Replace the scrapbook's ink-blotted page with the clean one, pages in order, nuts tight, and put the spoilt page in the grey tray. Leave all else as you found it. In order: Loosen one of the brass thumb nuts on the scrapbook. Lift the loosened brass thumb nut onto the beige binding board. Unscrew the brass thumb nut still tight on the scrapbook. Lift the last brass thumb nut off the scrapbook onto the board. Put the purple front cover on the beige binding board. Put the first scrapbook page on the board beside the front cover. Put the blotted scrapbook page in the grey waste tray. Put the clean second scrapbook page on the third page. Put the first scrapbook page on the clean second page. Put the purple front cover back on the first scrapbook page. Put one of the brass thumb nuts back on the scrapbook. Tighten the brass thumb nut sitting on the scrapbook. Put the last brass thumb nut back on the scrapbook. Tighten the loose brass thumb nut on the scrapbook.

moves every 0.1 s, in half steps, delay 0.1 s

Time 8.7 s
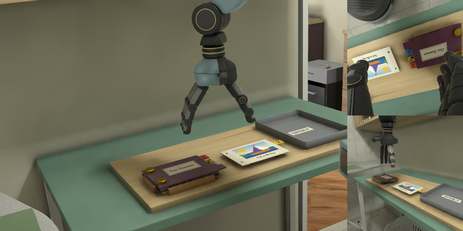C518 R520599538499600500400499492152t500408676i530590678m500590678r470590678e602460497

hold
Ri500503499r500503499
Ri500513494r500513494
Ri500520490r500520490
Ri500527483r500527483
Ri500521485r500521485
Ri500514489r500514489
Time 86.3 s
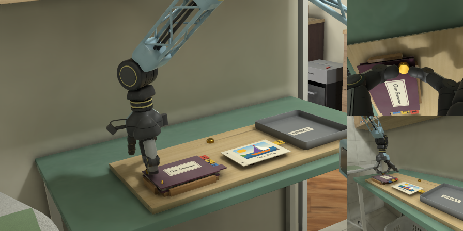C518 R470630533501600500467500594017t500476658i530624658m500517660r470624657e549492485

R497500497498396499500e515498537
R497502497498398499500
R500502496498398499500
R500500496497398501500
R500500496498398499500
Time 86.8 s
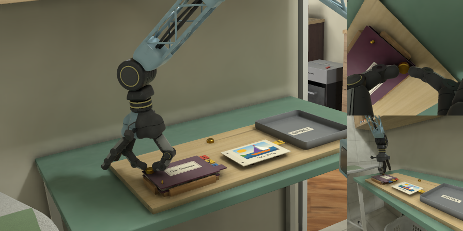C518 R469630533500600500405500532017t500476658i530624658m500516660r470624657e554491495

R500500494498398499500
R502500494500398500500
R502500494497398501500
R503500497497398501500
R503500497498398499500
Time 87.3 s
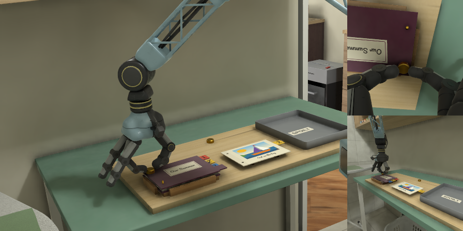C518 R469630532500600500416500445017t500476658i530624658m500516660r470624657e559492505

R503500497500398500500e518510536
R503500499500398500500
R504500500497398501500
R504500500498398499500
R504500502498398499500
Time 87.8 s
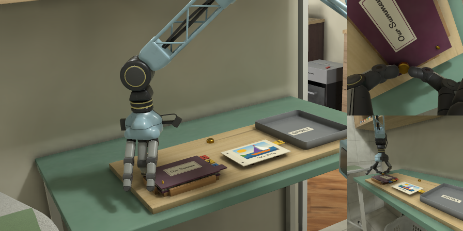C518 R470630531500600500491500400017t500476658i530624658m500516660r470624657e564495515

R502500501500398500500
R504500502500398500500
R502500501500400500500
R502500501498400499500
R502500501498402499500e515522537
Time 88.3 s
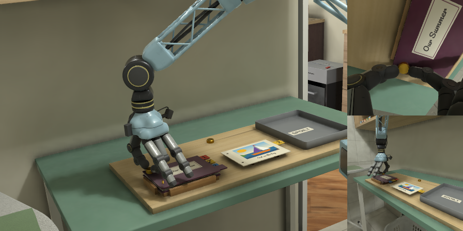C518 R470630531500600501572500431017t500476658i530624658m500516660r470624657e569499526

R501500503497402501500
R501500503499414502500
R501496503500448500500
R500492500
R499494497500498500500
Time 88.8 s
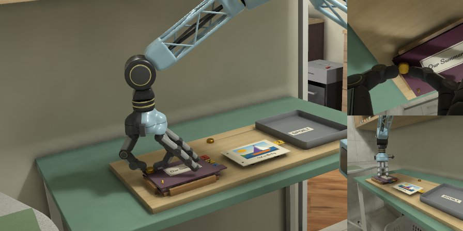C518 R471629532500600500600500491017t500476658i530624658m500516660r470624657e572504534

hold
R502500501
hold
hold
R502492501
R500482500
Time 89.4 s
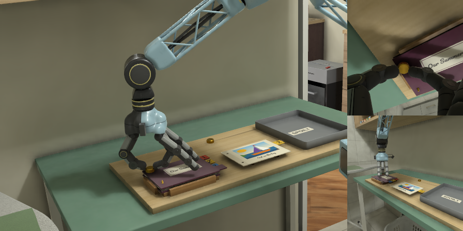C518 R471629532500600500600500491017t500476658i530624658m500516660r470624657e572504534

R500482500
R500490500
hold
hold
R508490512500522500500
R516482524500548500500
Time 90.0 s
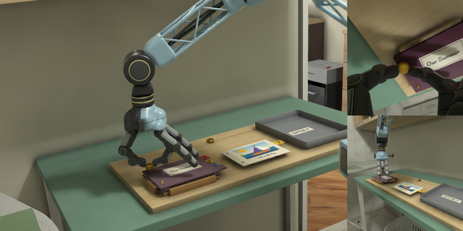C518 R471626532500600500600500491017t500476658i530624658m500516660r470624657e573503534

R524484541500576500500
R532494548500594500500
R535502556500606500500
R535502556500608500500
R535500556501610498500
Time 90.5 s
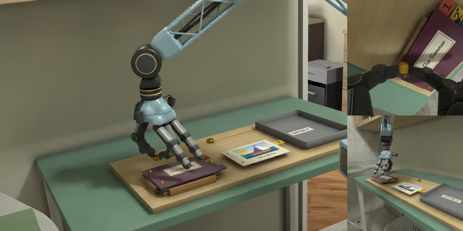C518 R477624542500600500573500431017t500476658i530624658m500516660r470624657e576497531

R534502558501612498500
R536502559501614498500
R538502559502614501500
R538502559502614501500
R536500559503612499500
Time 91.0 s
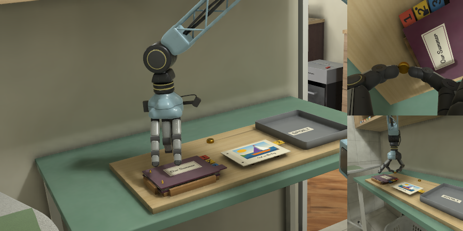C518 R486625557500600500482500402017t500476658i530624658m500516660r470624657e577492526

R534502558501612498500e489492480
R536502559500614500500e489494480
R536500559502614501500
R538500559503614499500
R534502558501614498500
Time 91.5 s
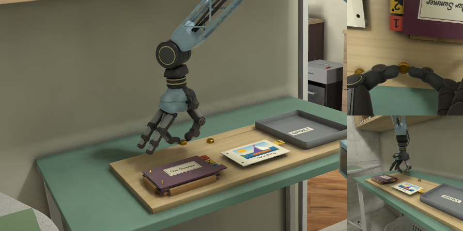C518 R495625572500600500407500462017t500476658i530624658m500516660r470624657e575490522

R536502559500614500500
R536502559502614501500
R536502559503612499500
R531508550501608498500
R526514541500600500500
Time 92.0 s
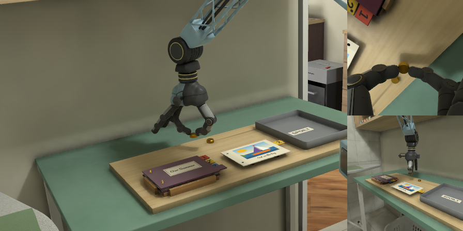C518 R504626586500600500419500558017t500476658i530624658m500516660r470624657e572491520

R520530530502568501500
R513546521502530501500
R508550512
R504540506500500500500
R500520500
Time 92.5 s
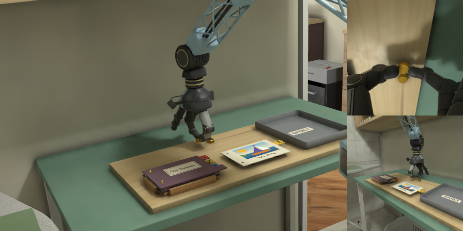C518 R508635594500600500456500590017t500476658i530624658m500516660r470624657e568497522

hold
hold
R501502498500502500500t500504498i500501499m500493496r500501499
Rt500501500i500501500m500499500r500501500
Rt500499500m500501500
Ri500499501r500499501
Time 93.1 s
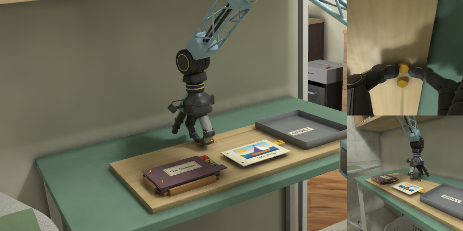C518 R508637594500600500457500590017t500476658i530625657m500516660r470625656e567498523

Rt500498500i500500499m500502500r500500499
Rt500498500
Rt500497500i500504496m500504500r500504496
Rt500499500i500505496r500505496
Rt500501500m500504500
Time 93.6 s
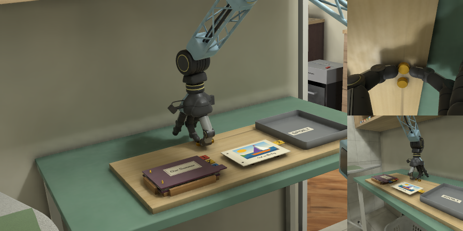C518 R508637594500600500457500590022t500474658i530621660m500519660r470621660e567498523

Rt500502500i500503497m500502500r500502498
Ri500500499
Ri500499500
hold
Ri500501500
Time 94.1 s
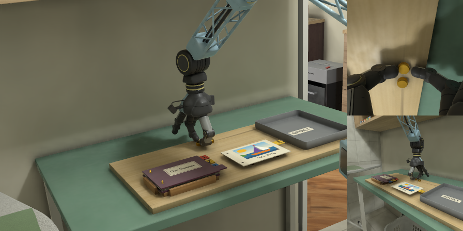C518 R508637594500600500457500590024t500475658i530624657m500522660r470625657e567498523

hold
R500498500t500499500m500501500
R501478498t500496500m500505500
R502454494500498500500
R504444484500484500500
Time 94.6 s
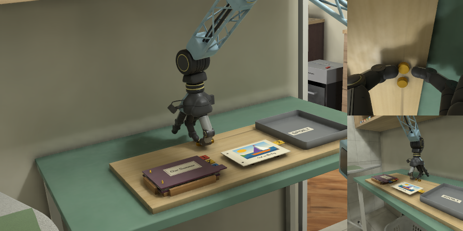C518 R508636594500600500457500590026t500474658i530625657m500523660r470625657e567497522

R505452472500464500500
R507472464500444500500e522464483
R507484457500430500500
R507494451498422499500
R509498447498420499500
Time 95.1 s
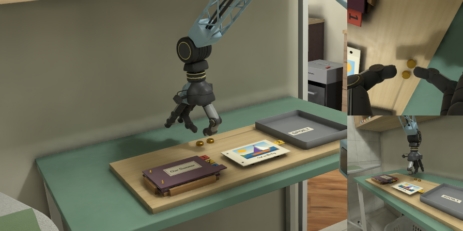C518 R509626587500600500428499570032t500471658i530625657m500527660r470625657e573488518

R512500446500422500500
R511500444500422500500
R510500446498422499500
R509500447498422499500
R512500446498422499500
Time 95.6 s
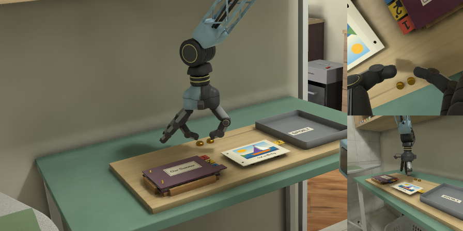C518 R512626573500600500400500507032t500471658i530625657m500527660r470625657e581482518

R510500446500422500500
R510500446498422499500
R510502446498422499500
R511500448498422499500
R512500446499422502500
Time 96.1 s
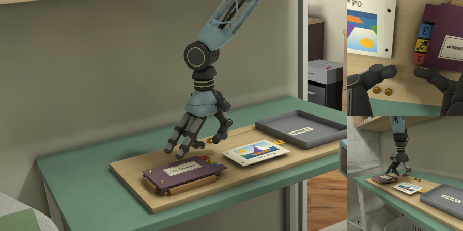C518 R514627559500600500419500442032t500471658i530625657m500527660r470625657e588478518

R510500446497422501500
R510502446498422499500
R509500447498422499500
R510500446500422500500e517492501
R509500447500422500500e517492501
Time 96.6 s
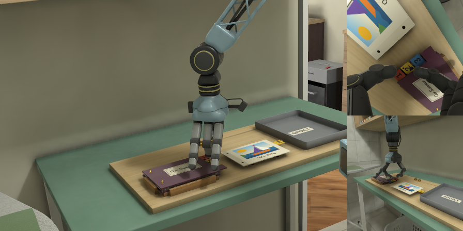C518 R516627546500600500475500403032t500471658i530625657m500527660r470625657e594476520

R510500446498422499500e516496502
R509500452498430499500
R507500462498442499500
R504500476499464502500
hold
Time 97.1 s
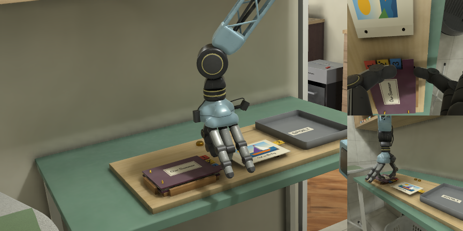C518 R519627533500600501537500407032t500471658i530625657m500527660r470625657e598474520

R503500499
hold
hold
R501512498
R501522498
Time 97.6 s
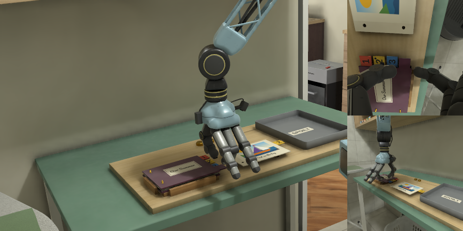C518 R519627532499600500543500410032t500471658i530625657m500527660r470625657e598474521

R501528498
R500524500
R503522499
R500520500
R500512500
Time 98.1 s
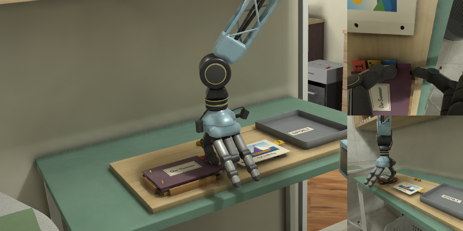C518 R519634532500600500543500410032t500471658i530625657m500527660r470625657e595477522

hold
hold
R500494500t500499501
R500488500
R500488500
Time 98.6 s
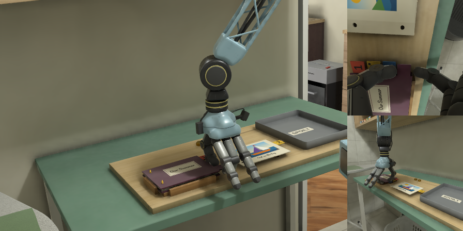C518 R519634532499600500543500410033t500471657i530625657m500527660r470625657e595477523

hold
hold
hold
Rt500504500m500496500
Rt500506500m500495500
Rm500495500
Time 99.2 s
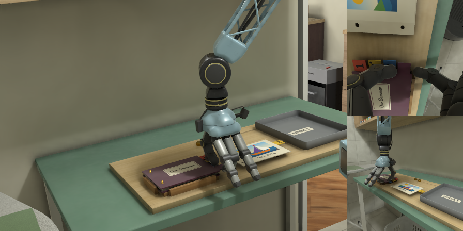C518 R519633532500600500543500410030t500472658i530625657m500525660r470625657e595477522

Rm500495500
Rt500503500m500495500
Rm500495500
Rt500504500m500495500
Rt500502498i500499501m500494497r500499501
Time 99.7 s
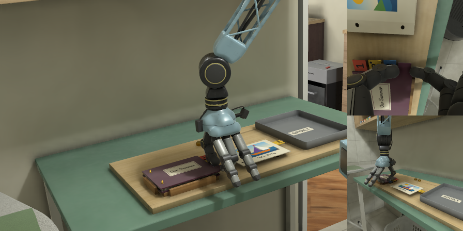C518 R519633532499600500543500410019t500476659i530625657m500519661r470625657e596477522

Rt500510494i500496503m500483490r500494505
Rt500516489i500492506m500473481r500493506
Rt500518488i500493506m500471480r500492506
Rt500520488i500492506m500469479r500492506
Ri500492506r500492506
Ri500492506r500492505
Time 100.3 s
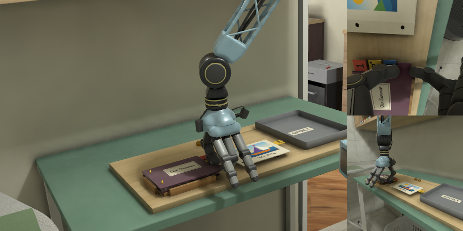C518 R519633532499600500543500410019t500477658i530617664m500519661r470616664e596477522

Ri500492505r500492505
Ri500492505r500492505
Rr500492505
Ri500494503r500492505
hold
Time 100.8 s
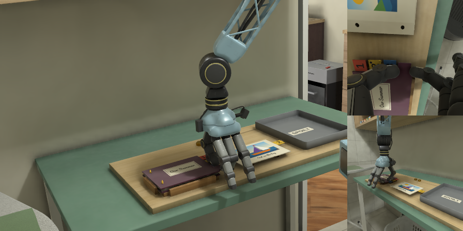C518 R519633532499600500543501410019t500477659i530605672m500519661r470603672e596477522

Ri500496502
Ri500495502r500499500
hold
R500494500
R500484500i500498501r500498501
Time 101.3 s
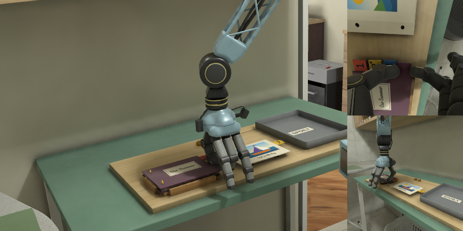C518 R519633532499600500543501410019t500477659i530596676m500519661r470598675e596477522

R500472500
R502464501
R502460501
R500462500
R501478498
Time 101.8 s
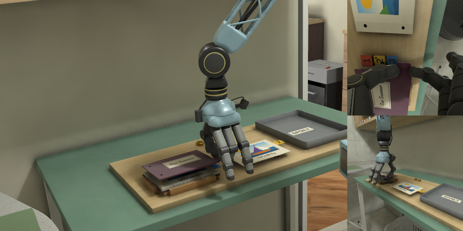C518 R519625532499600500543500410018t500476660i530595676m500518660r470596676e599473520

R500492500
hold
hold
hold
R476500510500526500500
R451500519500554500500t500521486m500470481r500499500
